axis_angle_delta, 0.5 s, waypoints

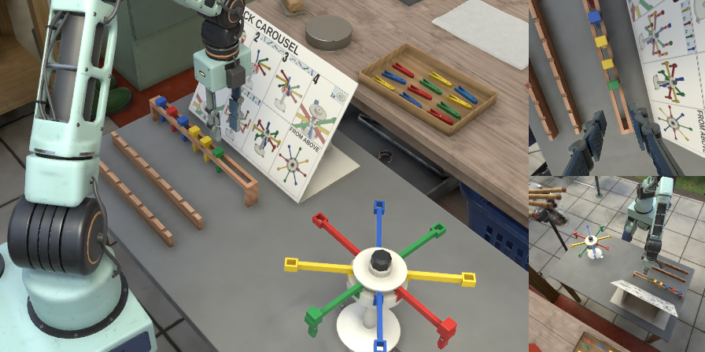R 468 271 168, -1 -1 -100, 100 7 -1, 36. Base. Camera -121 -688 1152, 41 57 -71, 82 -58 0

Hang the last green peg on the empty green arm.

position: 0.0 3.2 -6.0; rotation: 0.85 -0.53 0.08 0.5
base: 0.0 0.0 0.0
